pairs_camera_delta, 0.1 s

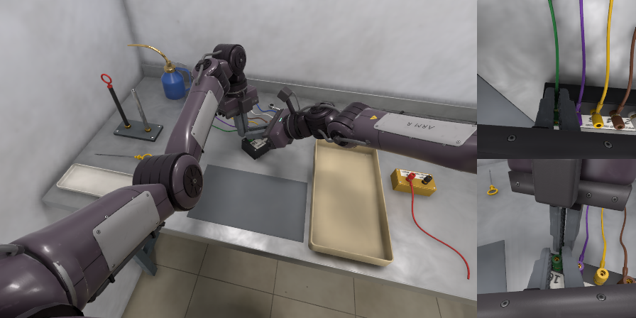R 37 -74 713, -75 6 66, 45 -69 57, 13. L 13 -82 741, 17 77 61, 77 -49 41, 5. Camera 569, 0 -64 -77

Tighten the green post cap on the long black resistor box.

R: position x=-1 y=+1 z=-1 rotation rx=+0.0 ry=+9.4 rz=+11.2 grip=-4 | L: position x=+0 y=+0 z=+0 rotation rx=+0.0 ry=+0.0 rz=+0.1 grip=-1
